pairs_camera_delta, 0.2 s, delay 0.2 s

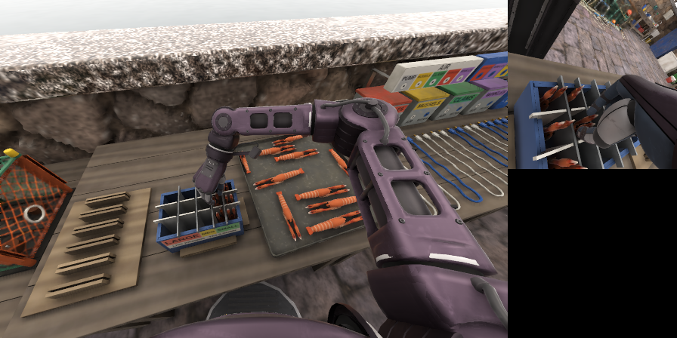R -103 76 457, -4 64 77, -52 65 -56, 9, tips 12 24 105, 13 55 105, 5 37 59, -8 34 53, -18 33 48. Base. Head -1 50. Camera 522, 0 -64 -77

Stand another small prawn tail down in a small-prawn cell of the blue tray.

position x=-1 y=+2 z=+3 rotation rx=+0.1 ry=+0.0 rz=+0.1 grip=-9 thumb thumb_x=+0 thumb_y=+4 thumb_z=+0 index index_x=+0 index_y=-4 index_z=-1 middle middle_x=+0 middle_y=+0 middle_z=+0 ring ring_x=+0 ring_y=+0 ring_z=+0 little little_x=+0 little_y=+0 little_z=+0 | base forward=+0 left=+0 turn_left=+0.0
